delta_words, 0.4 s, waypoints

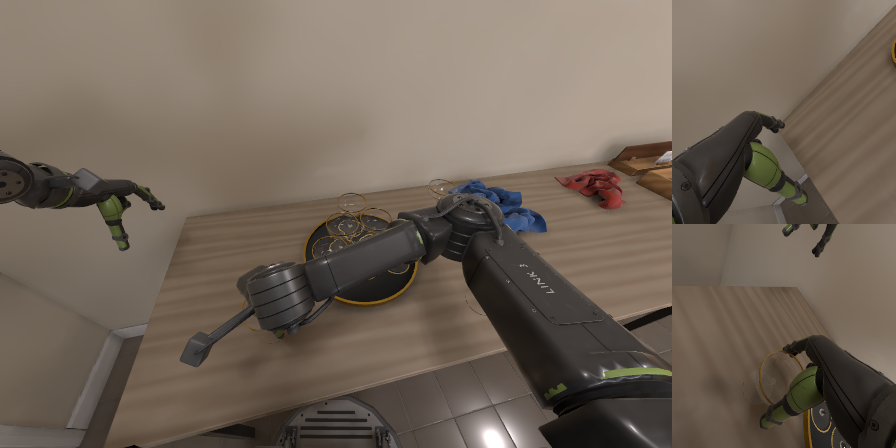R -143 443 198, 0 100 0, -66 0 76, 96, tips 15 -12 123, 24 104 125, 7 106 125, -10 40 66, -21 39 59. L -416 343 341, -1 100 1, 0 1 -100, 96, tips 15 12 123, 24 -105 124, 7 -106 125, -10 -40 66, -21 -40 59. Base. Head 0 45. Camera 544, 0 71 71, 100 0 0

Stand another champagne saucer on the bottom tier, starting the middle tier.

R down 1 close 32t499518502i500486501m500483500r500500499l500500500 L right 0 tipaway 0t500500500i500500500m500499500r500500500l501500499
